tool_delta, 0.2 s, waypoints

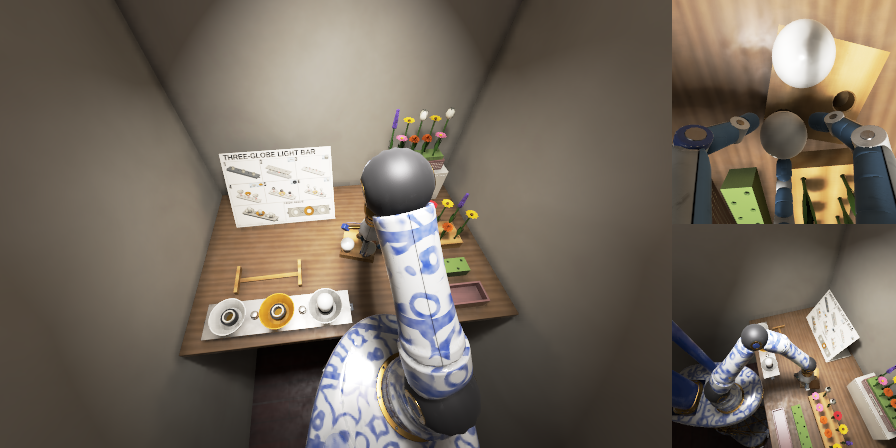R 121 704 447, 1 100 0, 50 -1 87, 58, tips 0 -37 146, 32 19 147, -32 19 146. Base. Camera 777, 0 79 61, 100 0 0

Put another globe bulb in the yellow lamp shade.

R499500505500500500492t500504500i496498500m504498500 B500500500
